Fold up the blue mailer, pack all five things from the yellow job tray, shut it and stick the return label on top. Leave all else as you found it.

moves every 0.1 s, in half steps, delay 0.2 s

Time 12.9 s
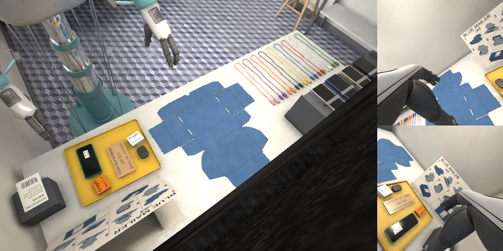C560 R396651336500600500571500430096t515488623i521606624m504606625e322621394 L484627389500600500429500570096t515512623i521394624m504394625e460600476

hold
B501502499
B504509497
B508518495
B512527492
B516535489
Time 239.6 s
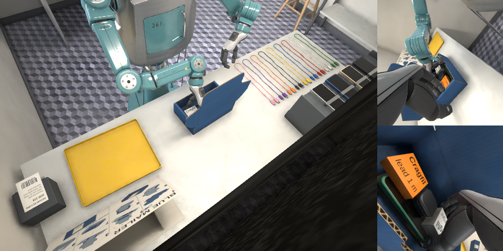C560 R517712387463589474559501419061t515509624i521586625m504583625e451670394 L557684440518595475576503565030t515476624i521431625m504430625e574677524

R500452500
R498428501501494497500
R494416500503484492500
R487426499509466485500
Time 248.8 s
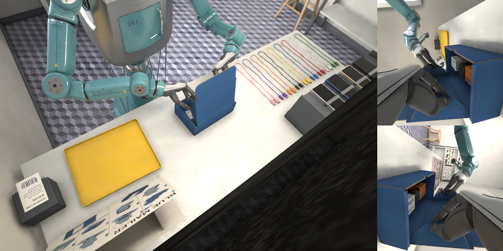C560 R512689382566557451567485573000t517538623i521550625m504551622e394663381 L550689410528557423589515543000t517462623i521450625m505448622e537685518

hold
hold
R503508497495498498500 L500508496496504495500
R504512494491496493500 L502512495491504493500
R499518498486492488500 L500518500485504489500t500478490i497523487
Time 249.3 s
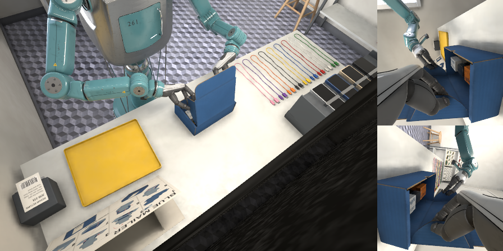C560 R512689382566557451567485573000t516537623i521549625m504551622e393663381 L550689410528557422589515543000t517462623i522450625m505448622e537685519

R494522502482490484500 L496522506481504486500
R492526506481488480500 L493524509481504486500
R492530506482484477500 L493528509482506488500
R493532503483482479500 L493530509485508489500
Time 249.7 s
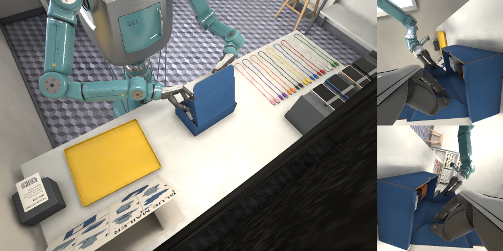C560 R511691382574545450561486578000t516537623i521549625m504551622e390664382 L550691411530545416591513539000t516462623i521450625m505448622e532687523

R492532501482482482500 L496530510487506490500t500479491
R492532501485482485500 L498528510491506493500
R491530499488484488500 L499528507491506495500
R496530500490486491500 L498528505494504496500
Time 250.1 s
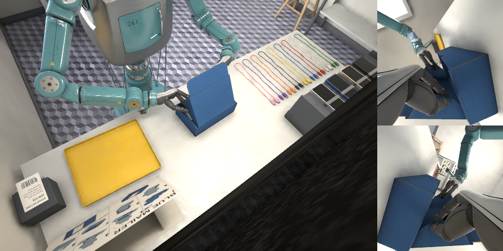C560 R509696383585527455550487586000t516537623i521549625m504552622e390659378 L550696413530534411593510535000t516462623i521450625m505448622e527689526

R498528501491488493500 L498526505497504497500
R500518500 L496518502
L497510499
R503506501
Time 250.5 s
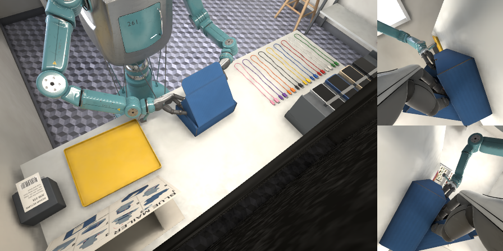C560 R508701383590518461541489590000t514537623i521549625m504553622e392658378 L550700414529529409594510533000t515462623i521451625m505447622e525690526

Rt503521491i498476487m501496498
L497506499
Lt501490496i499512494m500502499
Lt501500500i500501500m500501500
Lt500501500i500499500m500499500
Lt500501500i499498500m500498500
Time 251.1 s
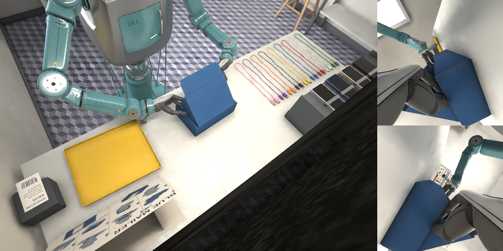C560 R508701383590518461541489590000t514537623i521549625m505553622e392658378 L550701414529529409594510533000t515463623i522450625m505447622e525690526

Lt500501500i500497500m500497500
Lt501502500i500497500m500497500
Rt504521492i498476487 Lt502510501i500486501m500490502
Lt503518501i499485500m500485502
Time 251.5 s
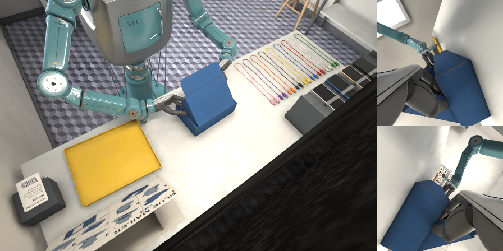C560 R508701383590518461541489590000t514537623i521549625m505553622e392658378 L550701414528529409594510532004t513465623i521447625m505444622e525690526

Lt504526500i499484499m500482502
Lt503525499i500484499m500484501
Lt500509500m500491501
Lt499497501
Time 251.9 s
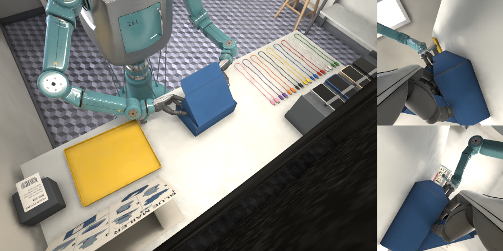C560 R508701383590518461541489591000t514537623i521549625m505553622e392658378 L550701414528530409594509532048t517490624i521428625m504425625e525690526

L500498500t499493501
Rt505521492 L500494500t499495500
L496486510503498501500
L485478528505494502500
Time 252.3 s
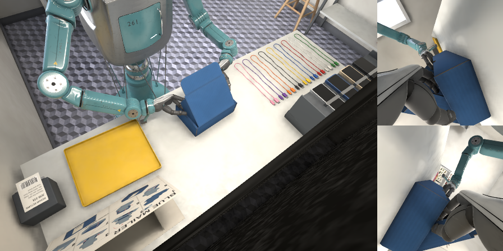C560 R508701383590518461541489591000t514537623i521549625m505553622e392658378 L549701414528530409594510532051t515487624i521421625m504421625e525690526

L475474545510492502500
L472474553510490504500
L491472556520488507500e504482552
L526470557535488511500e541468535
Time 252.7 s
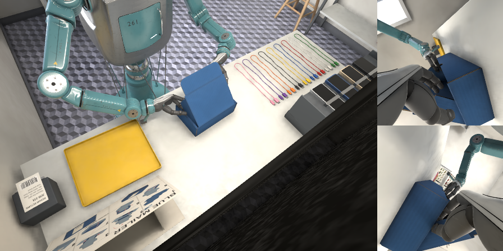C560 R508701383590518461541489591000t514537623i521549625m505553622e392658378 L545696423532536412592509538050t515486624i521421625m504421625e524688536

R502506499 L552460548545482520500e568460513
L559446532545470531500e576462486
L542432513541458541500e565472464
Rt506521492m500496497 L518424497531450548500e549484445
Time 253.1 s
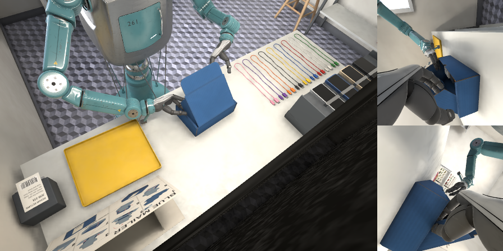C560 R508701383590518461541489591000t514537623i521549625m505552622e392658378 L553689433536563431584509553050t515486624i521421625m504421625e535681540

L501420487523444549500e537490433
L493420483520442548500e536490420
L489422479520440548500e537482407
L481426471517438547500e532476394
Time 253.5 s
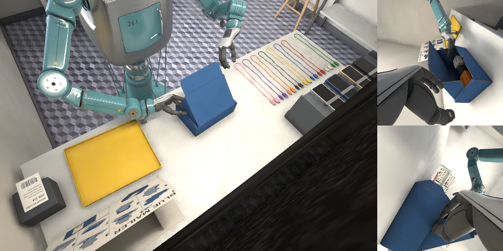C560 R508701383590518461541489591000t515537623i521549625m505553622e392658378 L555673433532586459553520583050t515486624i521421625m504421625e545678526

L466440454515440541500e517478380
L441462431512444534500e496484370
Rt506520492i497475486 L423482413508450525500e473488368
L413494406505456517500e455488376
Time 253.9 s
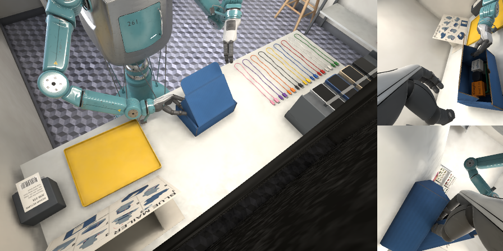C560 R508701383590518461541489591000t515537623i521549625m505553622e392658378 L547661424517597481508518598050t515486624i521421625m504421625e548674501

L411500405504458514500e458476389
L410502403504460514500e477454403
L413504404504460514500e487436410
L413504406504460514500e482426410
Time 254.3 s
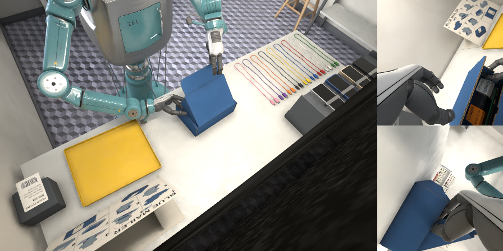C560 R508701383590518461541489591000t515537623i521549625m505552622e392658378 L529661404511599489475513596050t515486624i521421625m504421625e541668477

L423512430502468510500e481438432
L444528469500480506500e489470468
L463536500497490503500e504494498
L478532514493498499500e517502515
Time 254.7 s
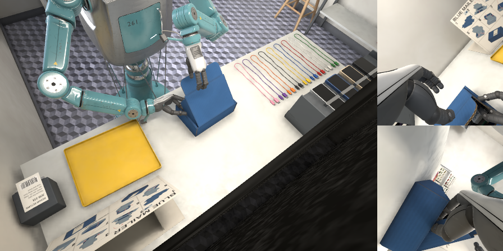C560 R508701383590518461541489591000t515537623i521549625m505553622e392658378 L513663390507600494453509588050t515486624i521421625m504421625e537656463

L484528518489500494500e524500521
L488530518487500490500t501500501e524500522
Rt507520493i497477488 L489534515485502489500t501501501e520504522
L494538511484502487500t501502501
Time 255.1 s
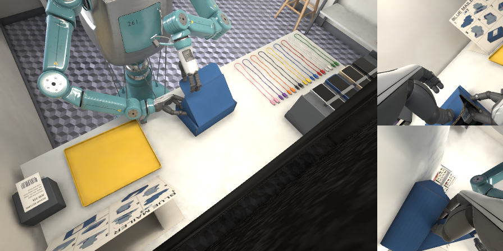C560 R508701383590518461541490591000t515537623i521549625m505552622e392658378 L509669393511598486452517586048t514484624i521421625m504421625e541656466

L497540508481500486500t501503501
Ri497476487 L498538505478500483500
L500536500480500482500t501503500
L503536497483500485500
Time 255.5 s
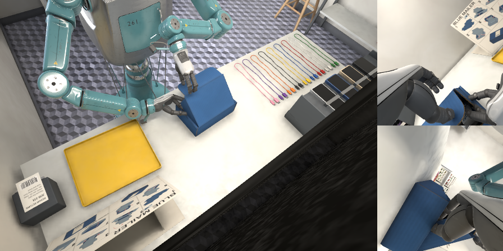C560 R508701383590518461541490590000t515536623i521549625m505552622e392658378 L508675395521594473455534582049t515485625i521421625m504421625e543659471

L508534492487500490500
L511530489491500493500
L514528486499500498500t501503500
L516526480509500505500e504496500
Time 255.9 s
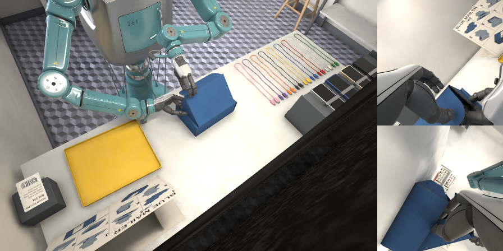C560 R508701383590518461541490590000t515536623i521549625m505552622e392658378 L509680393528589464458545578049t515486624i521421625m504421625e543662474

L521524476517496515500e501492491
L524520475525486524500e490492482
Rt508521492i497475486 L520516481523484525500t501499500e486496482
hold
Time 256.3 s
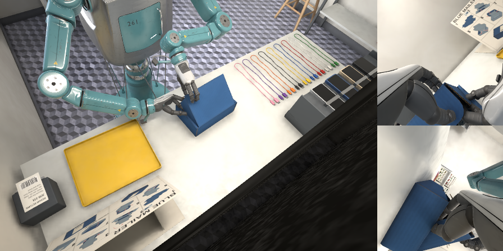C560 R508701383590518461541490590000t515536623i521549625m505552622e392658378 L512685390520595475450532581052t515489624i521421625m504421625e542661472

L503504497503498503500t501497500
L502504499500500500500t501496500
Lt501495500
L502504499497500499500t500499500i500502500m500503500
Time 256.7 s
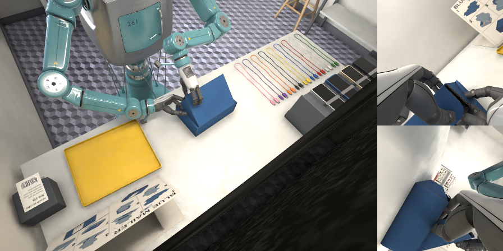C560 R508701383590518461541490590000t515536623i521549625m505552622e392658378 L513686389515597481445524580053t515489624i521421625m504421625e541661470

L502506499493500494500i500504500m500505500
R500504500500498500500 L504508498487498490500i500504500m500505500
L504510498484498487500i500504500m500505500
L505510496484500487500i500504501m499500500
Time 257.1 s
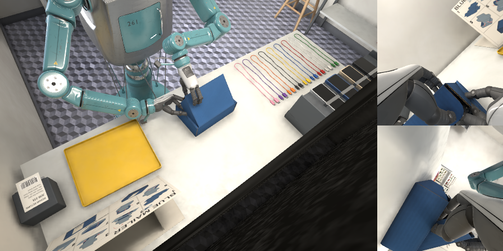C560 R508701383590518461541490590000t515536623i521549625m505552622e392658378 L513686389518596477446529579050t515490624i521424625m505425625e541662471

L505510496484500487500i500500501
L505508496484500487500t500491500i500502500m500502499
L505506496484500487500
L505506496485500489500
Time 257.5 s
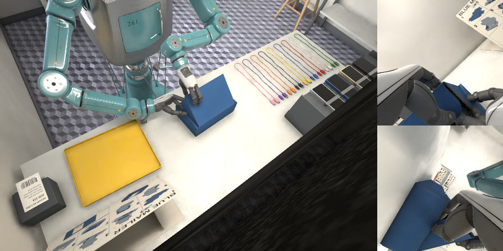C560 R508701383590518461541489590000t515536623i521549625m505552622e392658378 L514687388526591467449542575048t515489624i521426626m504426625e541664473

L505504496486500488500
L504502494486500488500t500493499i500503499m500504500e502500504
L506502493485500489500i500504499
L507502495485500489500
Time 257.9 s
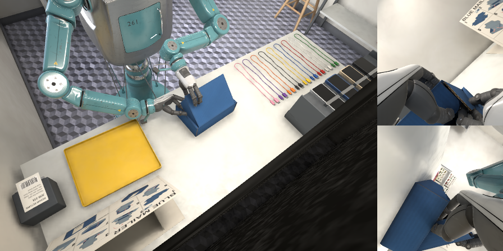C560 R508701383590518461541489590000t515536623i521549625m505552622e392658378 L515687387533585459452553570039t515483624i521429625m504429625e541665474

L505502496486500488500t501495500i500503500m500502500
Lt501495500m500502500
Lm500502500
Lt501495500i500502500m500502500
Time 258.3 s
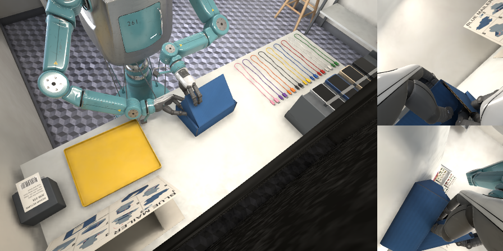C560 R508701383590518461541489590000t515536623i521549625m505552622e392658378 L515687386538579452456561565032t515480624i521433624m504433625e541666475

R500500500500500500500i497475485 L500500500500500500500i500502500m500502500
Lt500495500i500502500m500502500
Lt500495500i500502500m500502500
R500502500i497474485 Lt501494499i500503500m500503500
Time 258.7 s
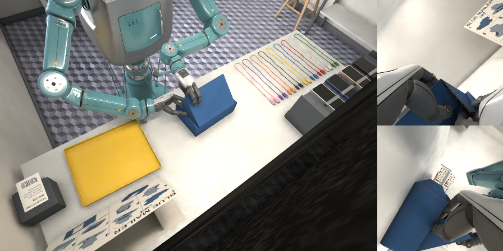C560 R508701383590518460542489590000t515536623i521548625m505552622e392658378 L515687386538579452456561565028t515478624i521435625m504435625e541666475

Lt501492499i500504500m500503500
Lt501491498i500505499m500504499
Lt501490499i500506499m500505499
Lt501489498i500507498
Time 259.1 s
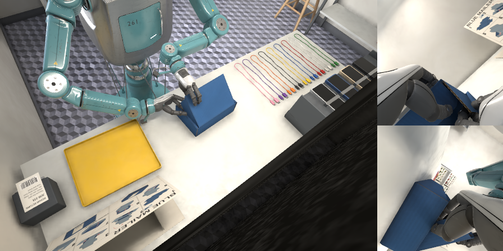C560 R508701383590517460542489590000t515536623i521549625m505552622e392658378 L515687386538579452456561565025t515476624i521436625m504437625e541666475

Lt501488498i499507498m500505499
L500502500t501488497i499509498m500506498
Lt501488497i499509498m500507498
Lt501489497i500510497m500508498
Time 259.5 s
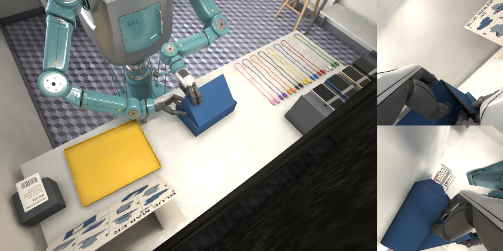C560 R508701383590518460542489590000t515536623i521549625m505552622e392658378 L516687386538579451456562565017t515471624i521438625m504439625e541666475

Lt501489497i500511496
L500502500503500501500t501489497i500511496m500508497
L500502500503502503500i499511496
L500504500498502501500t501488496i499512496m501508497
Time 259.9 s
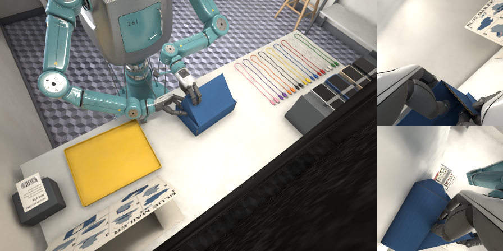C560 R508701383590518460542490590000t515537623i521549625m505552622e392659378 L516687386538579452456562565009t516466623i521442624m504442625e541665475

L498504501494500496500t501488496i499512496m501508497
L498504501493500494500t501488496i500512496
L500504500493500494500i500512495m500507497
Lt502486495i499512495m500507497
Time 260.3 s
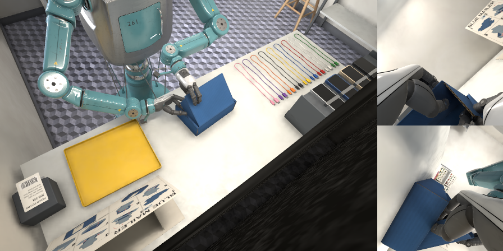C560 R508701383590518460542490590000t515537623i521549625m505552622e392658378 L516686385540576449457565563004t515464622i521444624m504445624e541666475

Lt502483494i499514495m500509497
Lt502482493i499515494
Lt502481493m501509496
hold
Lt501491497i499507497m500504498
L500504500500496500500t500501500i500499500m499500500
L498504501503494503500m499499500
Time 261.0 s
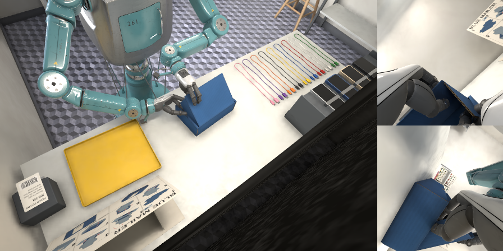C560 R508701383590518460542490590000t515537623i521549625m505552622e392658378 L516686385541575447458567562004t516464623i521445624m504446624e541666475

L499504503509496505500t500502500i500499500m500499500
L499504503513500510500t500501500i500499500m500499500
L499504503514500512500t500502499i500498499m500498499
L499502503516500513500t500508500i500491499m500488499
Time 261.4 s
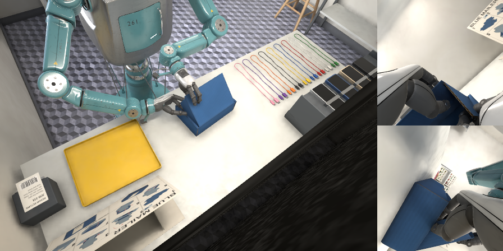C560 R508701383590518460542490590000t515537623i521549625m505552622e392658378 L516686386540577451455563563012t516468623i521441625m503442626e540666475

L497502503516500513500t500516500i500483499m501486499e503490492
L497500503517500515500t499521500i499479499m501482498
L497498503519500514500t499518500i499487500m501488500
L497496503520500516500t499512500i500497501m500494501
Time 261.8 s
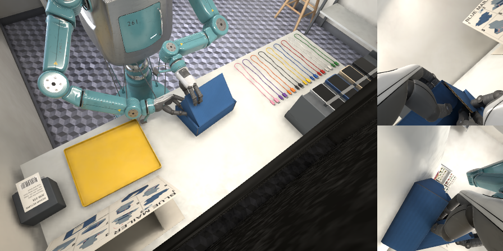C560 R508701383590517460542490590000t515537623i521549625m505552622e392658378 L515687387533586460450552570038t516481624i522427624m504429625e540665473

L497494503520500516500m500499501
L497494503520500518500t500501500
L497494503520500518500t500497500
L492492508509506505500t500493500
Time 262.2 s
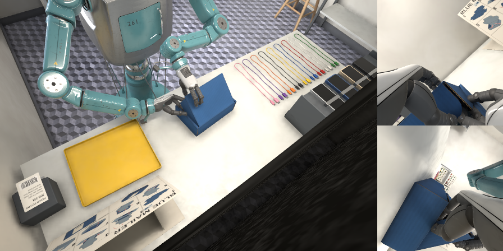C560 R508701383590517460542490590000t515537623i521549625m505552622e392658378 L514686388522594473445535576062t515497624i521420625m504420625e540663472

L485486515491514484500t500492501
L482482518482514477500t500493501e515496511
L485482517482508484500
L491486510490502491500
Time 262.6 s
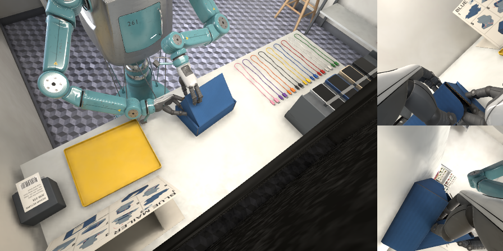C560 R508701383590517460542490590000t515537623i521549625m505552622e392658378 L512684391522594473450535580055t515490624i521420625m504420625e542663472

hold
Lt500499500
hold
Lt500499500
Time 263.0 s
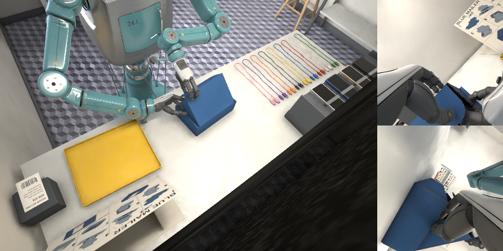C560 R508701383590518460542490590000t515537623i521549625m505552622e392658378 L510682392527590467454543578052t515487625i521420625m504420625e542662473

Rt506515495i498481490m500497499 Lt500499500
Rt502504499i499494498m500499500
Rt500499500i500501500m500501500
Rt500499500i500501500m500501500
Rt501498500i500501500m500502500
Rt501498500i500504501m500503500 Lt500499500
Rt502494500i500509499m500508501
Rt502487500i500520498m500515502
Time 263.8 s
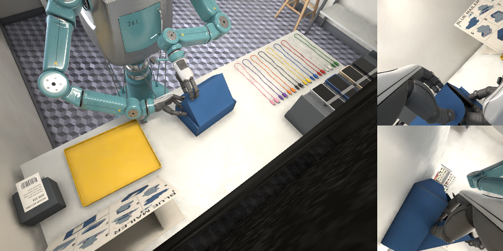C560 R508701383590518461542489590005t514533624i521551626m505555622e392658378 L510682392527590467454542578051t515486625i521420625m504420625e542662473

Rt502479500i500523498m500516502
Rt502476500i500521500m500517502
Rt500489500
Rt499500501 Lt500499499
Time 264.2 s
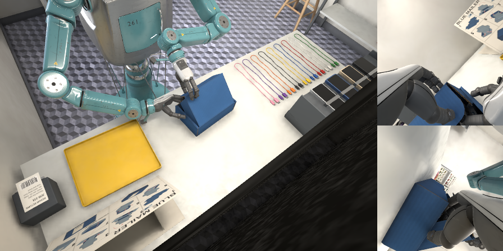C560 R508701383590518461541490590046t516513624i521575625m504573624e392658378 L510682392527590467454542578051t515486625i521420625m504420625e542662473

hold
R500496500t500504500
R497492503t500502500 Lt501500500
R480490515503494503500
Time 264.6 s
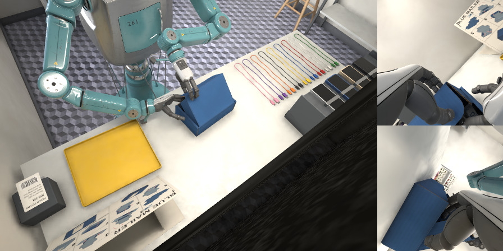C560 R508701383590518461541489590051t515513625i521579625m504579625e392658378 L510682392527590467454542578050t515485624i521420625m504420625e542662473

R464490528506490504500
R454490536506488504500
R453492533508492510500 Lt500501501
R453486507513508525500
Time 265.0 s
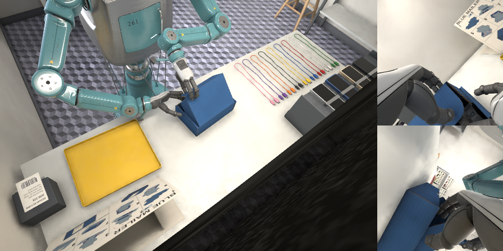C560 R502699388592521467536488592051t515514625i521579625m504579625e387654377 L510682392527590467454542578050t515485624i521420625m504420625e542662473

R455482480518524542500
R463480459521536552500
R478484446526538552500
R507492432537536547500e529460477
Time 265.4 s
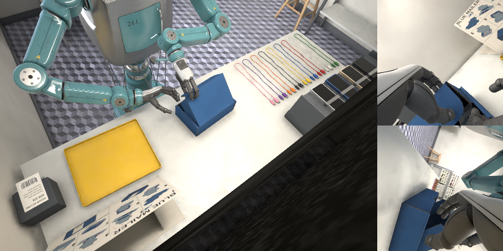C560 R492696385577548458552489584051t515514625i521580625m504579625e377648376 L510682392527590467454542578051t515486625i521420625m504420625e542662473

R534498421547532539500e567446463
R548502424546526527500e577458470
R551504431542522517500e570494486
R552506437542518513500
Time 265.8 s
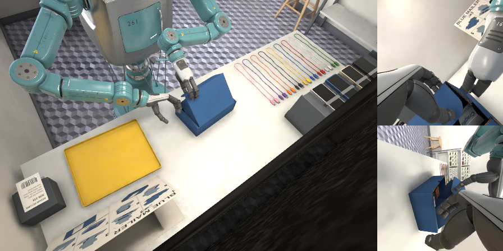C560 R496697370550578463573485566051t515514625i521580625m504579625e387639371 L510682392527590467454542578051t515486625i521420625m504420625e542662473

R557508435546518511500
R566508429548520512500 Li500501500
R571518447544520512500
R579534487534516510500
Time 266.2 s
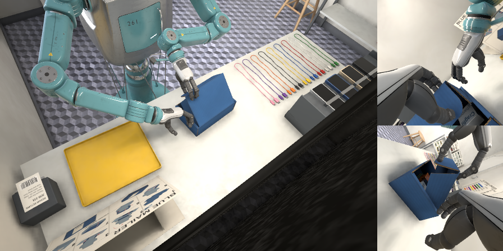C560 R508699357538591485583473549051t515514625i521580625m504579625e405645371 L510682392527590467454542578051t515486625i521420625m504420625e542662473

R578546522522512506500
R562544539 Lt500500499
R541532535e535510516
R518518518498502501500
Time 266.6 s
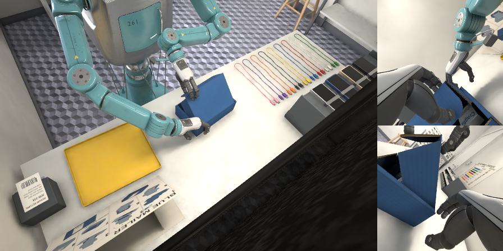C560 R523706360533594500588469537051t515514625i521580625m504579625e424650378 L510682392527590467454542578051t515486625i521420625m504420625e542662473

hold
hold
R498500501 Li499501500
hold
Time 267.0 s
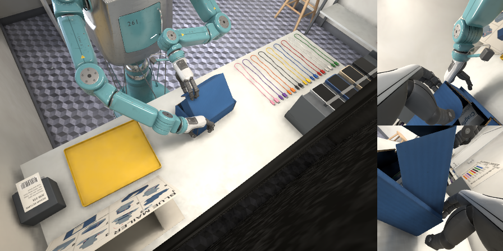C560 R525709362533594499588470536051t515514625i521580625m504579625e426650378 L510682392527590467454542578051t515486624i521420625m504420625e542662473

R500500500
hold
R497500503 L504498494503500501500i500501500
R491500510 L508498488507498506500
L509506485510498509500i501501500
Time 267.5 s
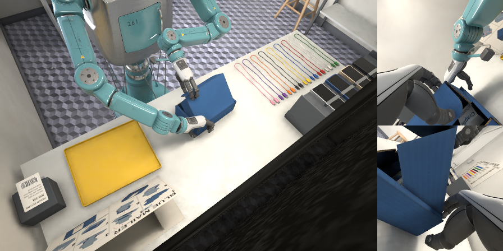C560 R525709363533594499588470536051t515514625i521580625m504579625e426650378 L510682392527590467454542578051t515486624i520420625m504420625e542662473

R495500504 L508516488510500509500t500499501i501500500
L509524490510500509500
L508530492510500509500
L503534497
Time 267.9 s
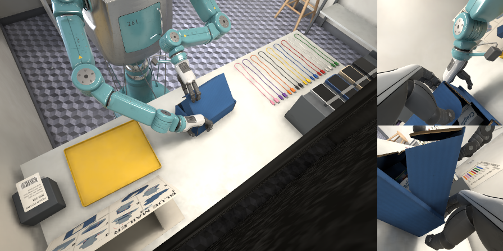C560 R524709364533594498588470536051t515514625i521580625m504579625e424650377 L512683390522594473451534580051t515486624i521420625m504420625e542662472

L500534500500500500500t500499500
Ri501499501 L497532503494500496500
L495530509490500491500i500502500
L493526509492500490500
